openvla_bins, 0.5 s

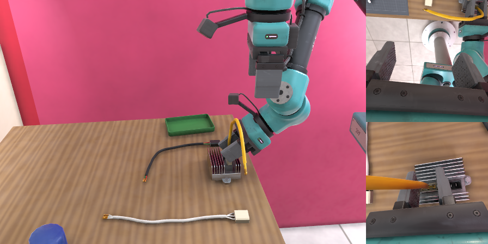R 113 72 871, -77 59 26, -6 -47 88, 29. L 140 -75 602, 3 88 47, 7 -47 88, 94. Camera 548, -3 -88 -47

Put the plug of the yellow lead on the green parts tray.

128 127 128 128 128 128 0 128 128 128 128 128 128 255
